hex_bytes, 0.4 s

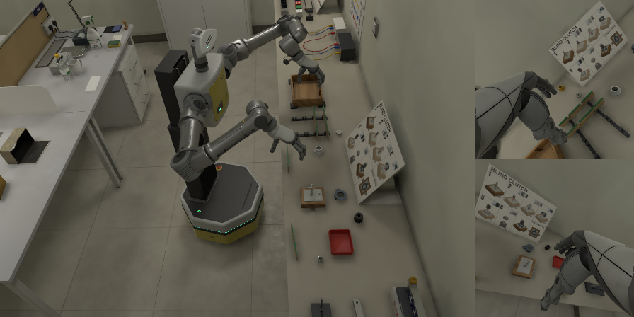R 80 1105 1073, 0 100 0, 95 0 -30, 104, tips 9 -10 133, 25 112 135, 7 113 135, -11 113 131. L 241 1163 1600, 2 100 0, -96 2 28, 85, tips 11 -1 134, 26 -101 135, 6 -103 135, -11 -43 72. Base. Camera 1445, -8 72 69, 99 11 0

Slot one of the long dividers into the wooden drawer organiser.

8008008008008008000008008008008008008008008008008008008007F76CEBD685680B7477AE81C7568007FF8AA8027FF8BA800800800800800800800
